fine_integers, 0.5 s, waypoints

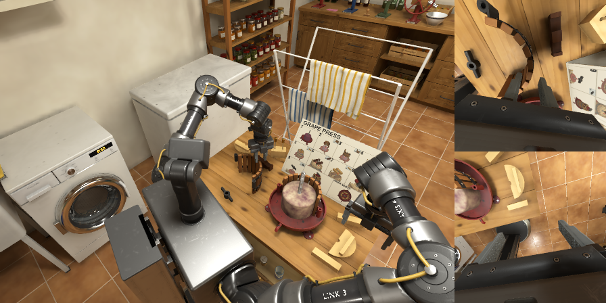R 469 -270 1101, 0 0 -100, 21 -98 0, 110. L 519 290 934, 1 0 -100, 95 -31 0, 34. Base. Camera -53 -415 1825, 36 64 -68, 84 -53 -6
46943,-27037,110069,31215,3320,-51,11000,51927,29029,93380,25438,18428,109,3438,0,0,0

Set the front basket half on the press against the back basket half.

46929,-27028,110068,31214,3320,-48,11000,51625,28934,90890,25466,18301,2,3438,0,0,2
